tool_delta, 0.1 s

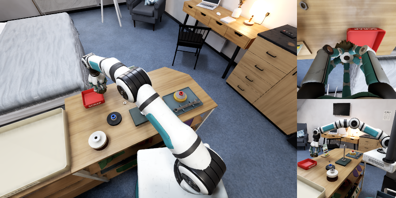R -347 687 606, -12 99 11, -86 -16 49, 31, tips 0 -22 146, 22 -7 146, 15 20 146, -13 19 146, -22 -7 146. Base. Head -5 54. Camera 821, 0 81 59, 100 0 0

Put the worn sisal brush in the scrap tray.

R532537516497499497485t500514493i485504492m488485490r511484491l516508491 B500500500 E501500
